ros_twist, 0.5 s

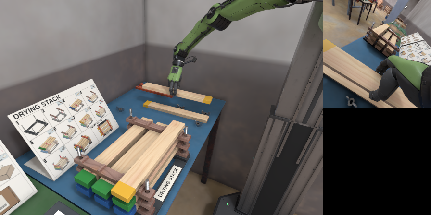R -91 -615 144, -11 0 -99, 99 8 -11, 52, tips 14 12 124, 24 79 125, 6 79 125, -10 42 56. Base. Camera 832 -196 609, -76 -42 -50, -50 87 3

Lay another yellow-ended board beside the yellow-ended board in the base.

twist: {linear: {x: 0.000, y: 0.000, z: 0.000}, angular: {x: 0.00, y: 0.00, z: 0.00}}
gripper: {position: 0.037}
thumb: {thumb_x: 0.000, thumb_y: 0.000, thumb_z: 0.000}
index: {index_x: 0.000, index_y: 0.000, index_z: 0.000}
middle: {middle_x: 0.000, middle_y: 0.000, middle_z: 0.000}
ring: {ring_x: 0.000, ring_y: 0.000, ring_z: 0.000}
cmd_vel: {linear: {x: 0.000, y: 0.000}, angular: {z: 0.000}}
